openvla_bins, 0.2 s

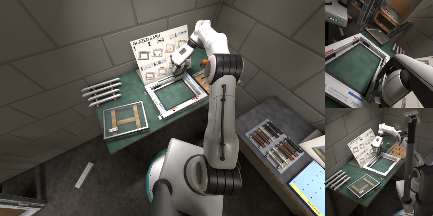R 117 -247 848, -2 48 87, -87 43 -26, 29, tips 22 32 176, 21 100 178, 9 64 90, -15 60 80, -31 60 72. Base. Camera 698, 0 -48 -88

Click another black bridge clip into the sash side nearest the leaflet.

127 135 139 126 129 129 26 128 128 128 128 128 128 128 128 128 128 128 128 128 128 128 128 128 128
